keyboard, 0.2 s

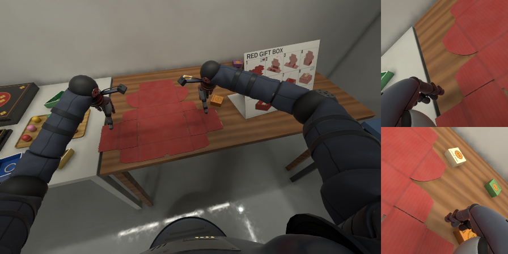R 64 490 526, 11 98 -16, -10 17 98, 96, tips 15 -12 123, 21 106 124, 4 106 125, -13 107 122, -28 104 102. L -346 489 432, -3 98 -20, 33 -18 -93, 96, tips 15 12 123, 21 -106 124, 4 -106 125, -13 -107 122, -28 -104 102. Base. Head -9 52. Camera 1346, 0 78 62, 100 0 0

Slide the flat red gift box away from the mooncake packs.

-
